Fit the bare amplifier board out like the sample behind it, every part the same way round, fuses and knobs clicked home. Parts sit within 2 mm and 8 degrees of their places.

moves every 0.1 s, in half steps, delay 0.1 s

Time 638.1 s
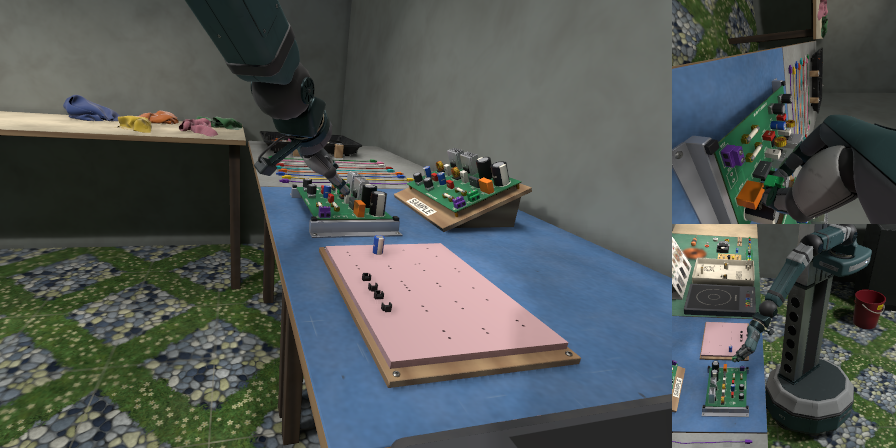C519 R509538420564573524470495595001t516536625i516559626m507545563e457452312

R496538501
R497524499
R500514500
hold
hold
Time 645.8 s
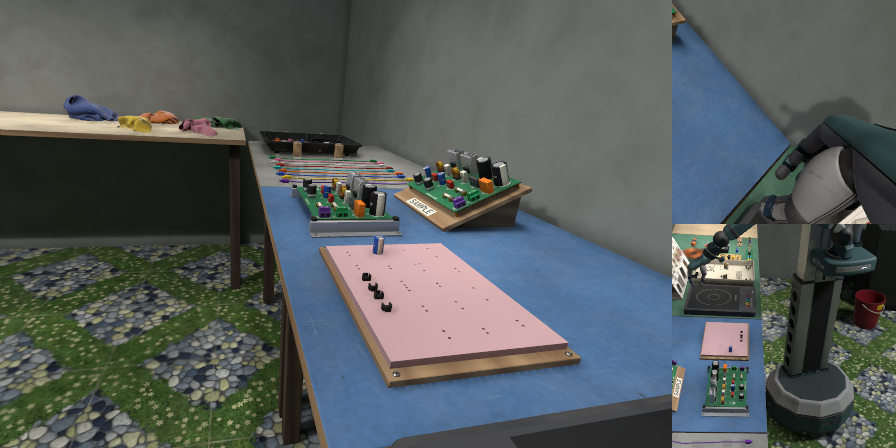C519 R585509323501600503591498542012t515528625i515566626m507544574e493411272

R497500503 B505500498
B514500501
B518500503
B512500508
B509500507
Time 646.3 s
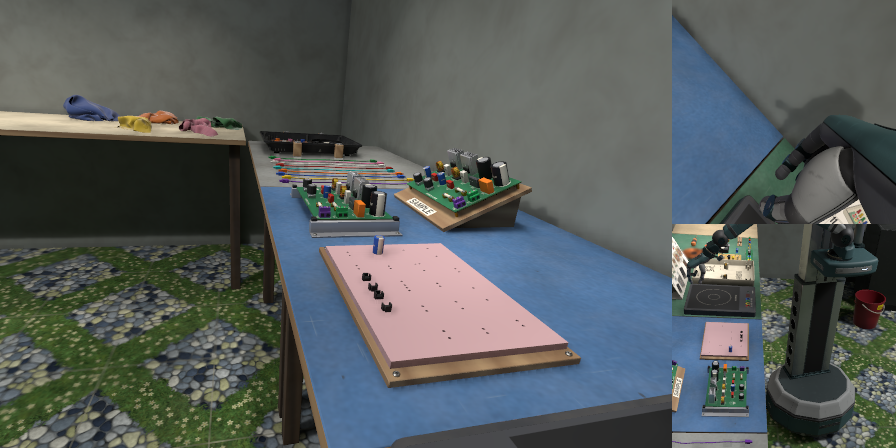C519 R586509323501600503592498539012t515528625i515566626m507544574e492411274

B514500502
B518500500
hold
B503500513
B499500521
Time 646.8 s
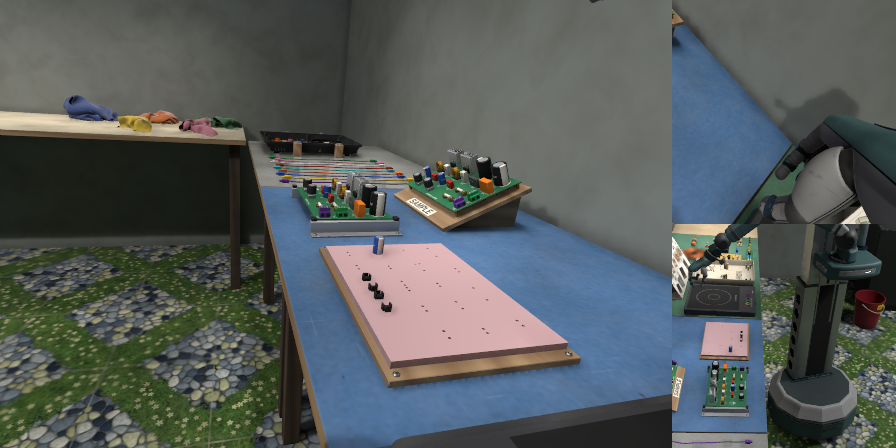C519 R580509332501600503591498541012t515528625i515566626m507544574e487411281

R501498497 B500500533
B500500548
R497500505 B500500561
B500500568
B501500571
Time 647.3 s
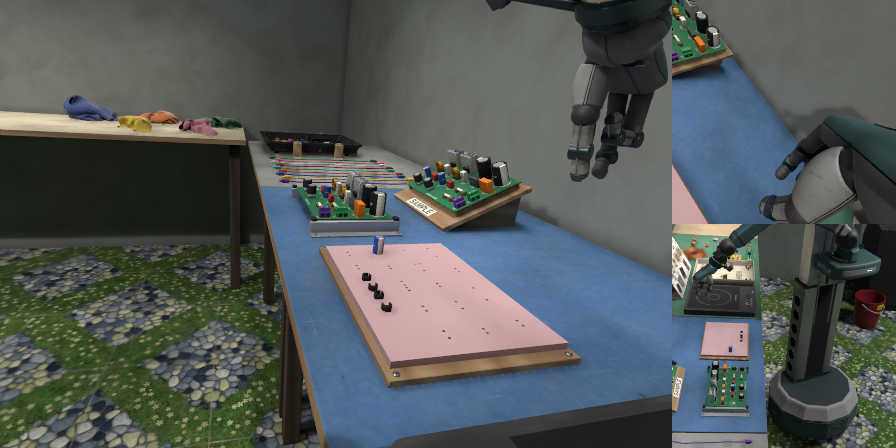C519 R566508351500600503585498553012t515528625i515566626m507544574e481411288

B501500571
R498500501 B501500569
B500500560
B500500549
B501500534
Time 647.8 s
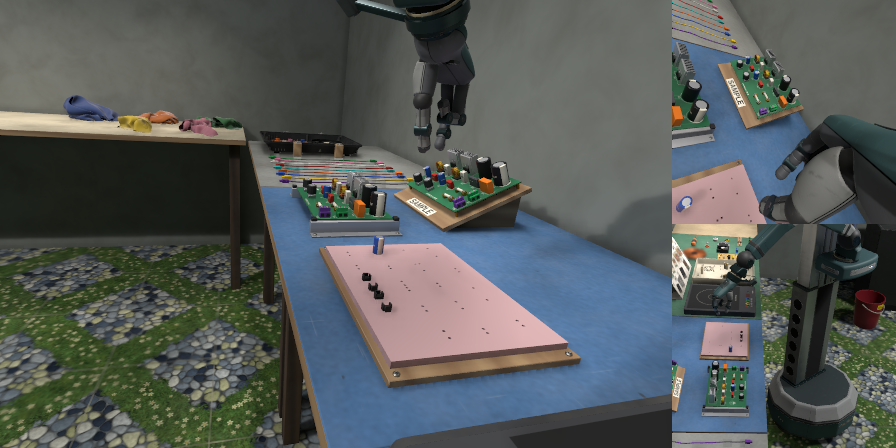C519 R533509381500600503569498573012t515528625i515566626m507544574e466411299

R500500500 B501500519
R502498499
hold
R502500499
hold
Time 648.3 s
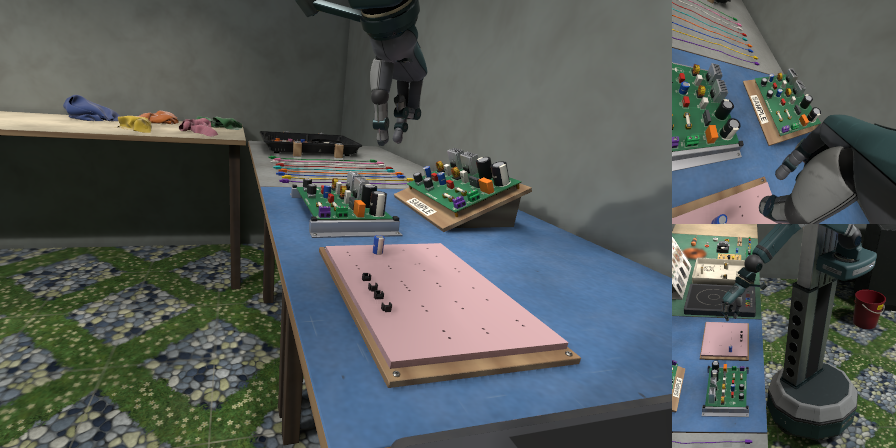C519 R524508387499600503564498577012t515528625i515566626m507544574e462411302

hold
hold
R500508500
R500518500
R501534497
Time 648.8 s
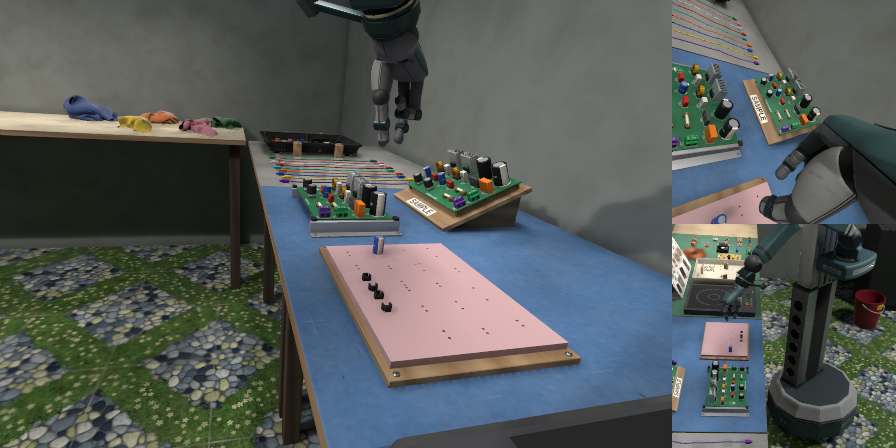C519 R524509387499600503564498577012t515528625i515566626m507544574e462412302

R501548497
R501564497
R500574500
R500570500
R500558500
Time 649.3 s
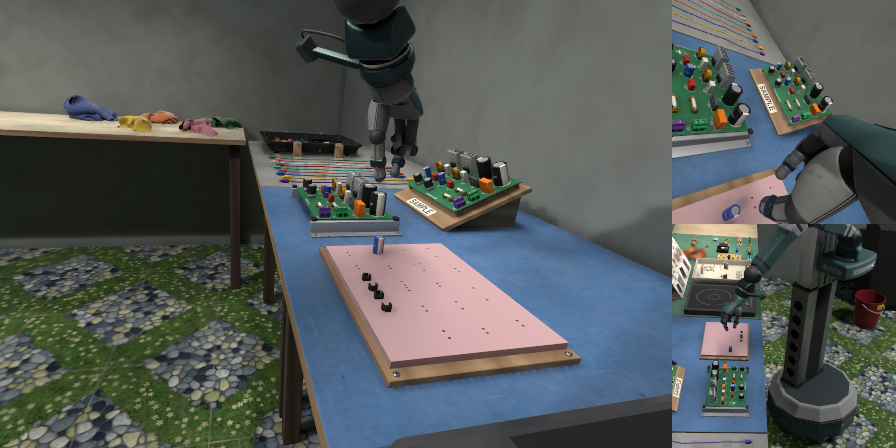C519 R524523387499600503564498577012t515528625i515566626m507544574e465419305

R500540500
R500524500
R500512500
hold
hold
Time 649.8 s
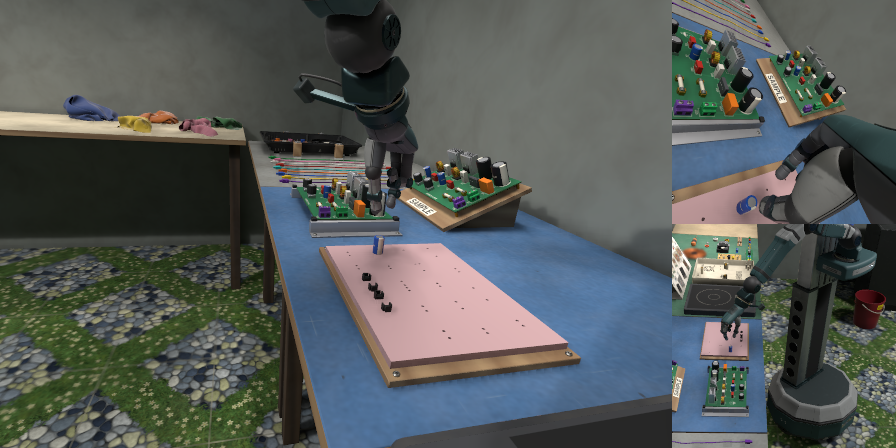C519 R524533387499600503564498577012t515528625i515566626m507544574e466426307

hold
R499506498
R499514498
R499530498
R497542499
R497548499
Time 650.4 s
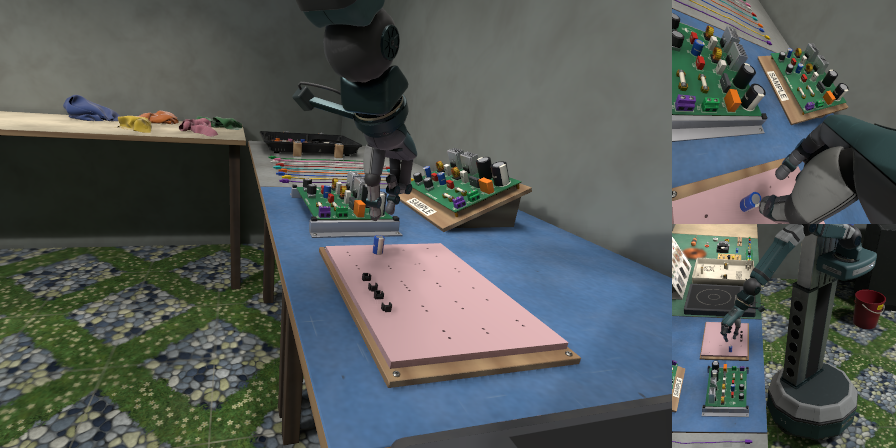C519 R524536387499600503564498577012t515528625i515566626m507544574e467428307

R497546499
R499534498
R500522500
hold
hold
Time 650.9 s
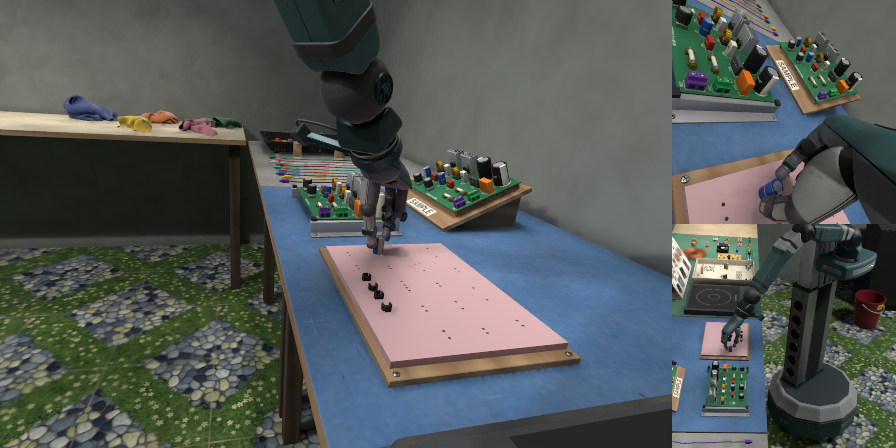C519 R524547387499600503564498577012t515528625i515566626m507544574e468435309

hold
hold
Rt500506500i500494500
hold
Rt500506500i501493500
Rt500505500i501493500
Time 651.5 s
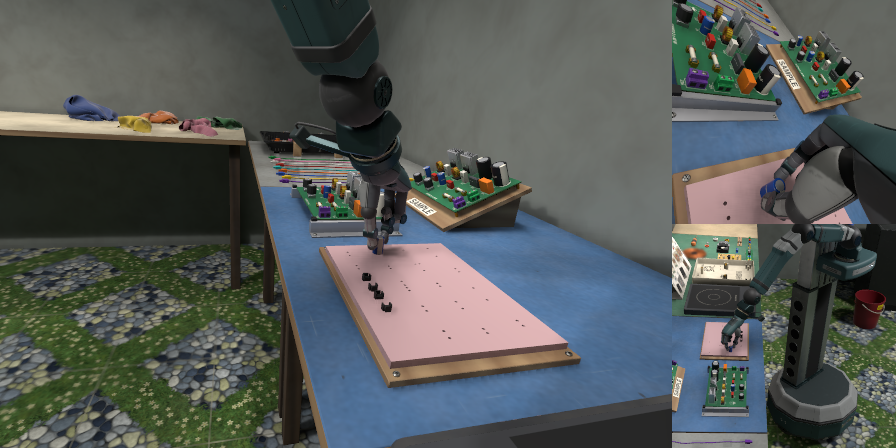C519 R524546387500600503564498577005t515532625i515561626m507544574e468435309

Rt501503499i501495499
Rt501506498i501493498m500500498
Ri501494497m500500497
hold
R500496500i501495498m500500497
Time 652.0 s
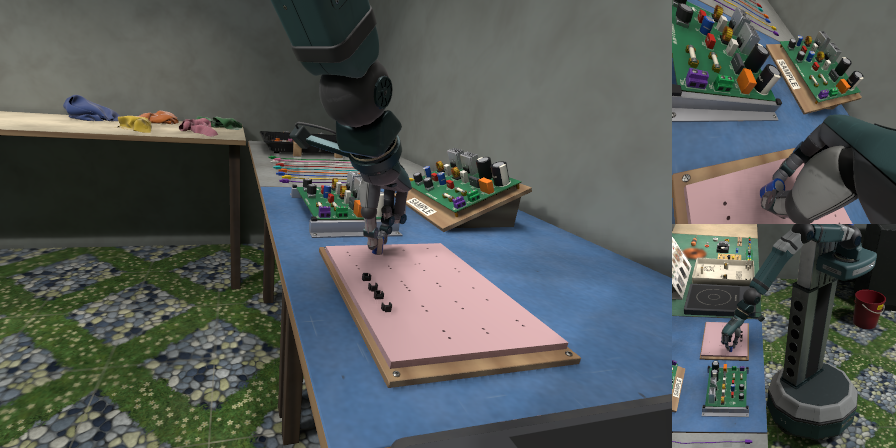C519 R524546387500600503564498577004t515533625i516559626m507544571e468435309

R500486500
R500470500m500500497
R499452498
R500440500
R500436500m500500498
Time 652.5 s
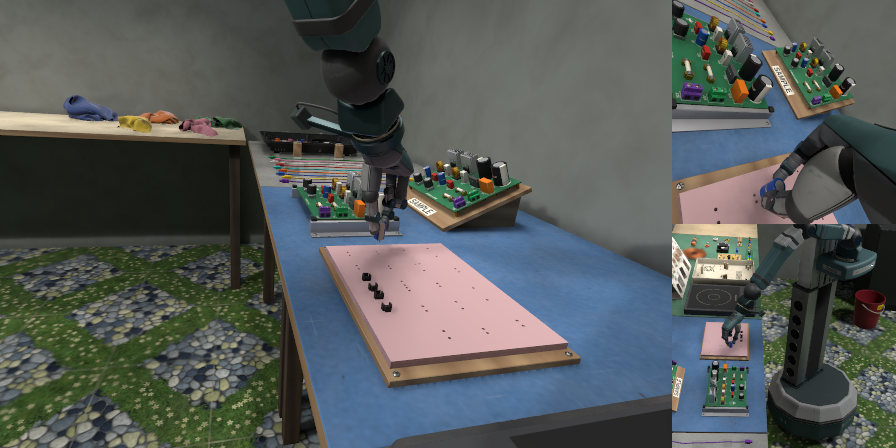C519 R524539387500600503564498577004t515533625i516560626m507544568e467431308

R498446501
R495464504
R495482504
hold
hold
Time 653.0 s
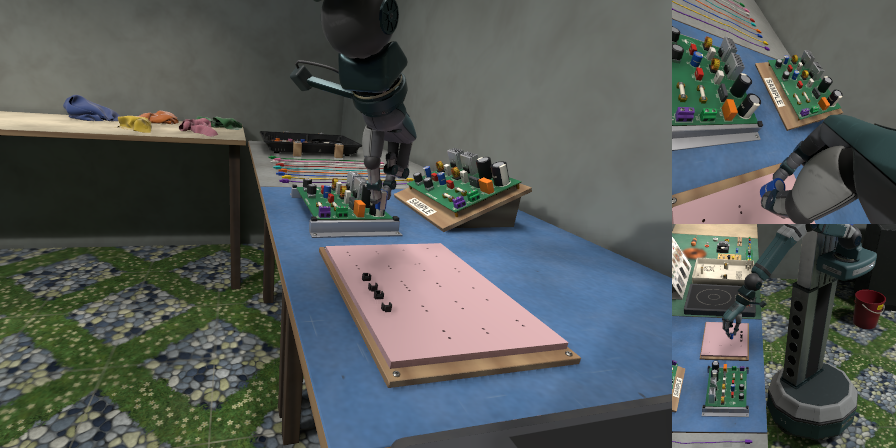C519 R523529387499600503564498577004t515533625i516560626m507544566e465423306

hold
B501500499
B505500497
B512500494
B518500490
B524500487
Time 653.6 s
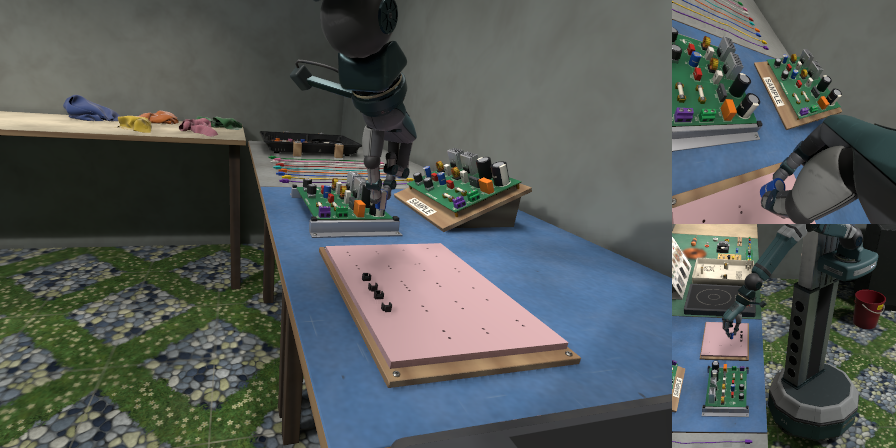C519 R522529387499600503565498576004t515533625i516560626m507544566e464422307

B530500484
B536499481
B542499477
R500500500 B547499474
B552499472
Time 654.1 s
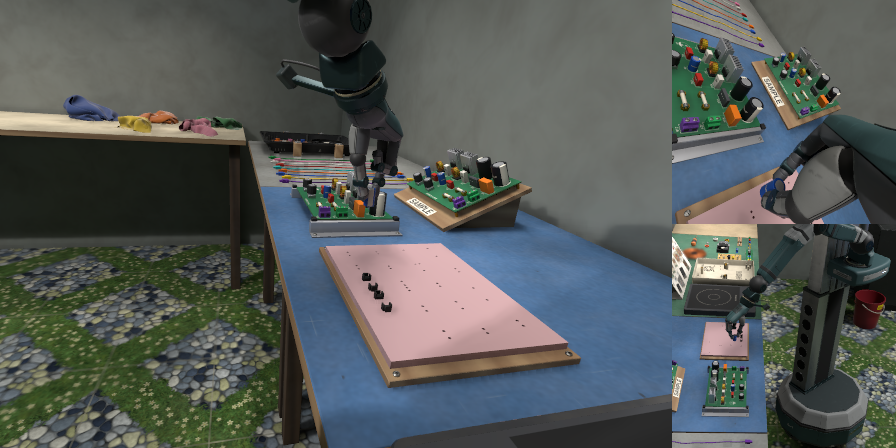C519 R517529391500600503571498570004t515533625i516560626m507544566e452423316

B556499468
B560498466
B563498463
B566498462
R500500500 B570497460
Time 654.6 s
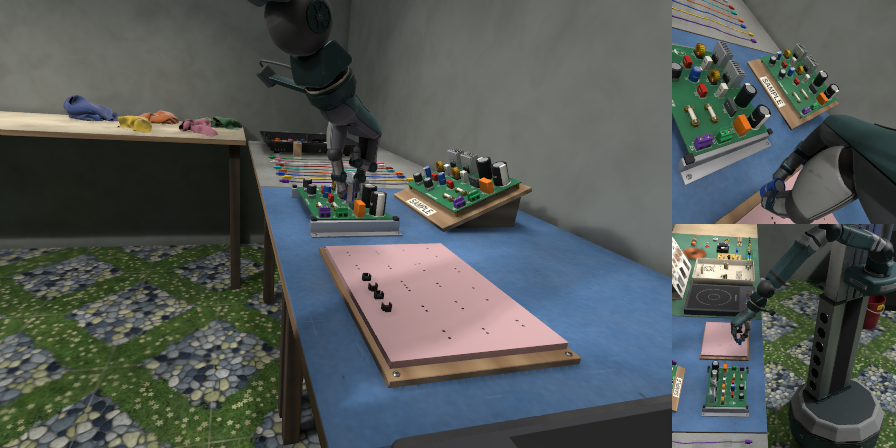C519 R511529396500600503578498562004t515533625i516560626m507544566e439423327

B572497458
B574497458
B575497459
B576497457
B576497457
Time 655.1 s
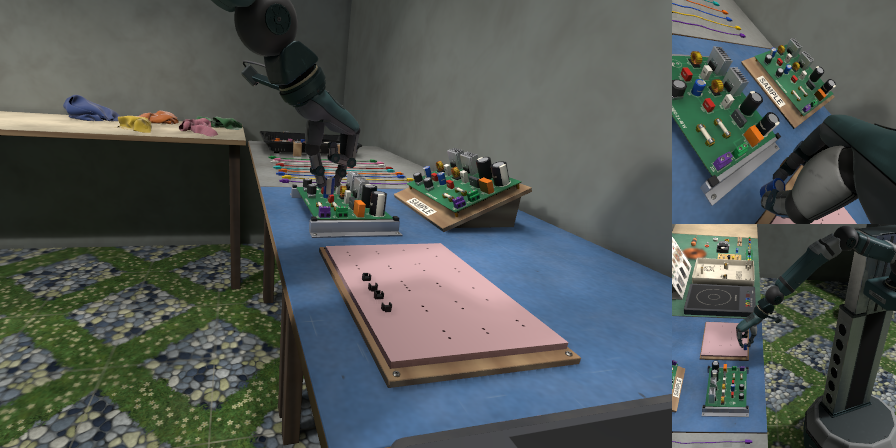C519 R503529403501600503587498549004t515533625i516560626m507544566e422423346

B576497457
B574497457
B574497458
B572497459
B569497461
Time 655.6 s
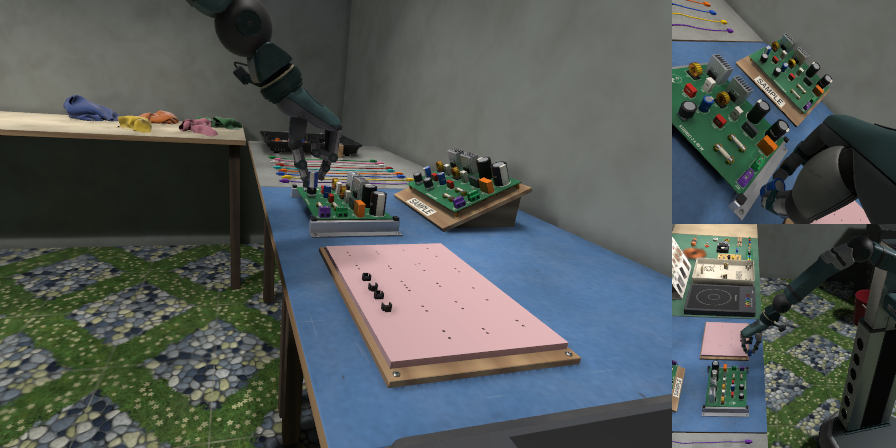C519 R496529413501600503594498535004t515533625i516560626m507544566e407423369

B566497463
B562497466
B559498468
B554498470
B550498472
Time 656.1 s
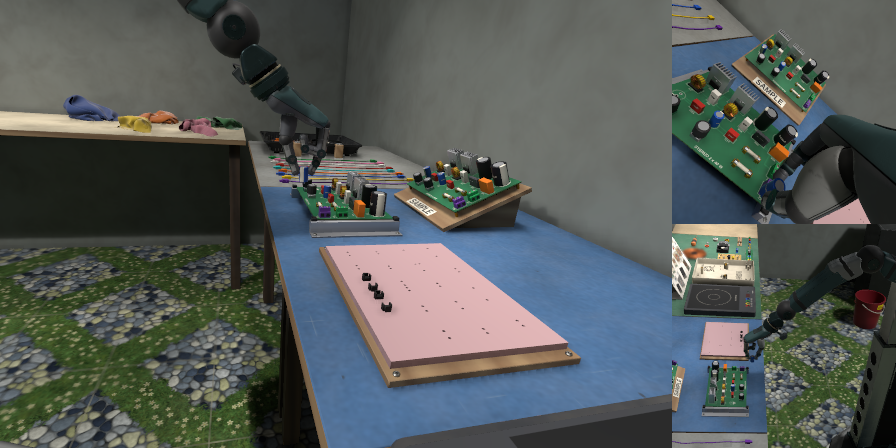C519 R491529422501600503598498522004t515533625i516560626m507544566e397423391

B545498475
B541499479
B535499482
R499500503 B528499485
B522499489
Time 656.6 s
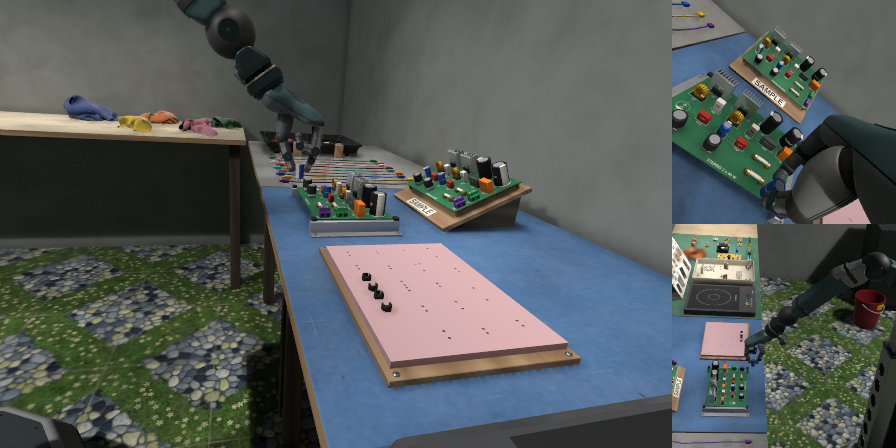C519 R489529427502600503599498512004t515533625i516560626m507544566e392423408

B517499493
B511499496
hold
R501500497500500500500 B503499497
B507499493
